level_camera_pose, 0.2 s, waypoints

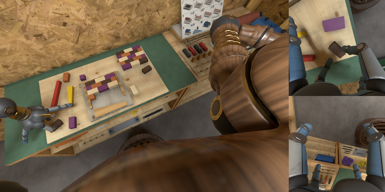R 681 607 248, 0 100 0, -100 0 10, 195, tips 0 -110 179, 109 0 179, 0 109 179, -109 0 179. L -556 749 170, 1 100 2, 74 1 -67, 47, tips 0 33 178, 146 0 158, 0 -34 179, -145 0 158. Base. Camera 836, 0 91 42, 100 0 0
R670652312500600500400500510195t500500500i500500500m500500500r500500500 L361687292501600502574501433047t500500500i500500500m500500500r500500500 B500500500

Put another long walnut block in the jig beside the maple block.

L359693291501600500575499434047i499500500
